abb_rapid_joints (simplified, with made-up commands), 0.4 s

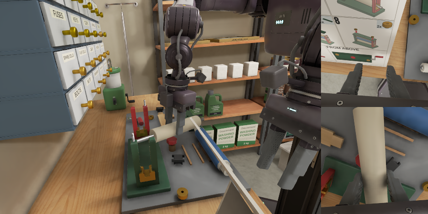R joints 94 3 -109 80 -70 2 -41, 499 34 111, 10 0 -100, -46 89 -4, 38. L joints 103 79 -116 137 -71 -26 -36, 381 289 145, 33 6 -94, 1 -100 -7, 39. Torso joints 844. Base. Camera 596 495 371, -12 -92 -38, -99 16 -7
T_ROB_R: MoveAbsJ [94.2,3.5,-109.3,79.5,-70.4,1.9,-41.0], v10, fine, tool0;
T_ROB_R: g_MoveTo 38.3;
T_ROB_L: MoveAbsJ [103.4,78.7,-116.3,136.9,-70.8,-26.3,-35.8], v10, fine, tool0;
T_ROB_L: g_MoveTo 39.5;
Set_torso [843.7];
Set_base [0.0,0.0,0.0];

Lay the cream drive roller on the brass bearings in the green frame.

T_ROB_R: MoveAbsJ [95.4,3.1,-108.7,78.2,-71.3,1.8,-25.2], v60, fine, tool0;
T_ROB_R: g_MoveTo 0.0;
T_ROB_L: MoveAbsJ [103.3,78.7,-116.4,136.9,-70.7,-26.4,-35.8], v10, fine, tool0;
Set_base [0.0,-0.1,0.0];
